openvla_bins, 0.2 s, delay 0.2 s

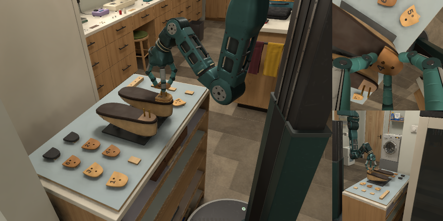R -13 -104 1030, 5 82 56, 91 20 -37, 46, tips 0 -30 152, 28 16 152, -28 16 152. Base. Camera 664, -5 -82 -57

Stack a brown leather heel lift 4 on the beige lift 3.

128 129 127 128 128 128 54 128 128 128 128 128 128 128 128 128 128 128 128
